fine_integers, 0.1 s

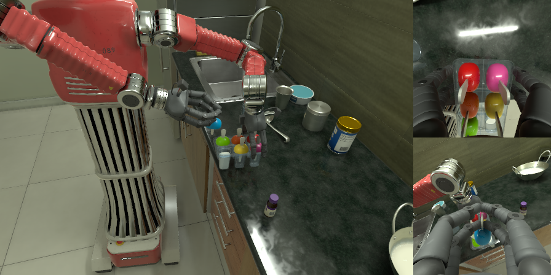R 337 374 1147, 2 94 -34, 95 -13 -29, 0, tips 18 -7 146, 18 6 146, -18 8 146, -18 -8 147. L 281 536 964, 0 14 -99, 100 1 0, 97, tips 18 58 148, 18 -55 147, -18 -55 147, -18 58 147. Camera 957 257 1591, -75 12 -65, 13 99 3
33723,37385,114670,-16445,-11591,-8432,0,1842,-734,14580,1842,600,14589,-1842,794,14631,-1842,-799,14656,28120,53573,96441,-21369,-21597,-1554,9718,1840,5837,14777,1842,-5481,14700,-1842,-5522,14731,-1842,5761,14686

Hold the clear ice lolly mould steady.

33592,37495,114607,-16397,-11661,-8460,0,1842,-567,14505,1842,318,14504,-1842,321,14458,-1842,-372,14480,27454,53162,96412,-19981,-22825,-1305,8263,1843,4516,14920,1842,-3088,14698,-1842,-3232,14720,-1842,3009,14679
